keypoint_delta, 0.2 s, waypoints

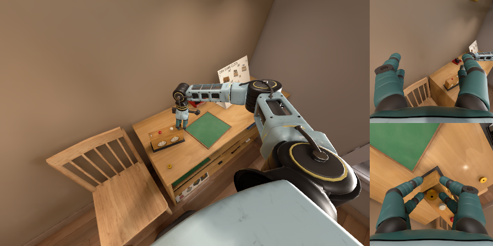R -12 542 463, 0 100 0, -17 0 -99, 30, tips 18 -23 131, 19 23 131, -19 24 131, -19 -24 131. L -375 112 132, 7 14 99, 100 1 -7, 112, tips 19 66 131, 19 -66 131, -19 -66 131, -19 66 131. Base. Head -33 48. Camera 673, 0 75 66, 100 0 0

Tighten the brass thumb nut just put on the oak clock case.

R498500510473499494528500510t500500500i500500500m500500500r500500500 L500500500 B500500500
